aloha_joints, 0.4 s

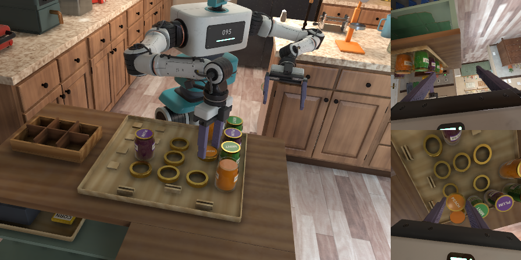R joints 92 49 -80 71 88 -102 5, 547 -375 1027, 0 0 -100, -28 96 0, 62. L joints 73 57 -82 133 39 -41 48, 478 37 1048, 60 -64 -47, 73 68 0, 128. Torso joints 390. Base. Camera 1177 -937 1636, -66 52 -54, 58 81 8
[1.280, 0.988, -1.427, 2.330, 0.673, -0.718, 0.838, 1.00, 1.609, 0.862, -1.393, 1.235, 1.528, -1.776, 0.084, 0.48, 0.390, 0.000, 0.000, 0.000]

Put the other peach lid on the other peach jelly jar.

[1.279, 0.988, -1.427, 2.330, 0.673, -0.718, 0.838, 1.00, 1.613, 0.774, -1.395, 1.123, 1.510, -1.772, 0.057, 0.45, 0.390, 0.000, 0.000, 0.000]
